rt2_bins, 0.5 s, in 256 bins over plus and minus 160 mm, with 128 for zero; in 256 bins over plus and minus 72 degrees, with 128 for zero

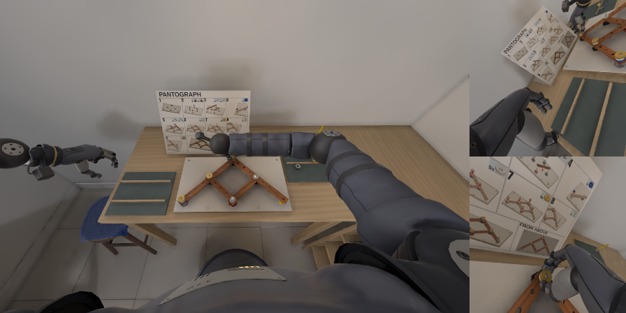R 555 -63 69, 0 1 -100, 81 -59 -1, 17, tips 13 32 123, 24 62 124, 6 65 124, -10 43 56, -22 42 51. L 502 413 151, 0 0 -100, -74 68 0, 41, tips 15 -19 124, 24 -75 125, 6 -75 125, -10 -40 65, -21 -39 59. Base. Head -9 53. Camera 124 -10 640, 60 -9 -80, -15 -99 0

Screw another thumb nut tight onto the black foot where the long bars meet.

0 128 128 128 128 128 62 255 130 131 126 128 127 128 128 126 127 128 128 128 128 128 128 128 128 128 128 128 128 145 128 128 128 128 128 128 128 128 128 128 128 128 128 128 128 128 128 128 128 128
